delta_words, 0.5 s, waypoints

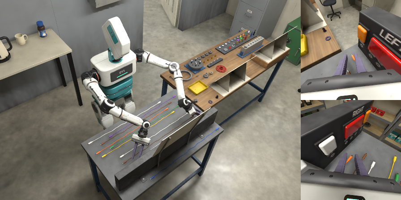R -32 1663 946, -24 70 -67, -94 0 34, 31. L 492 1662 1384, 68 71 20, 28 0 -96, 28. Base. Camera 1716, 3 74 68, 100 -4 0

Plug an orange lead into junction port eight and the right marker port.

R right 4 down 30 near 7 cw 6 tipright 1 close 3 L right 11 down 30 near 11 cw 2 B500500500
